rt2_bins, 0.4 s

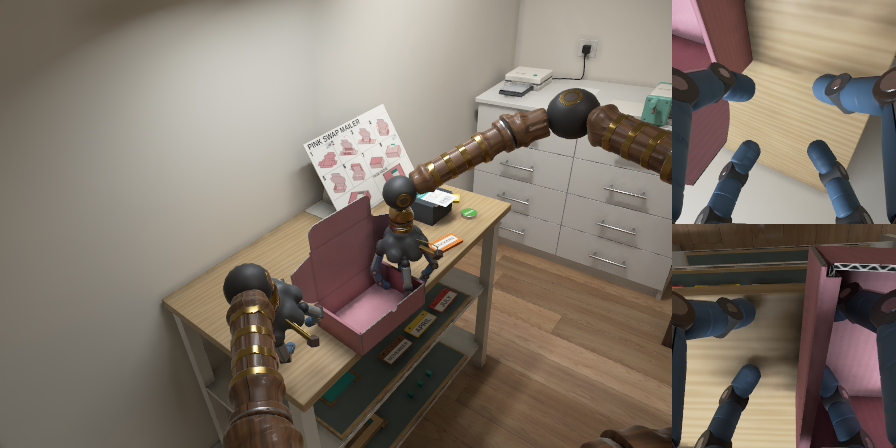R 779 -129 823, 0 -4 -100, 74 68 -2, 73, tips 0 -46 179, 48 -2 179, 2 47 179, -46 0 179. L 827 239 927, 31 -44 -84, -63 58 -53, 73, tips 0 46 179, 46 0 179, 0 -46 179, -46 0 179. Base. Camera 172 698 1683, 60 -59 -54, -74 -67 -10

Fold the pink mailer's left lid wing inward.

0 128 128 128 128 128 128 164 128 128 128 127 129 128 127 127 128 128 128 128 154 101 128 128 128 128 159 128 128 128 128 128 128 128 128 128 128 128 128 128 128 128
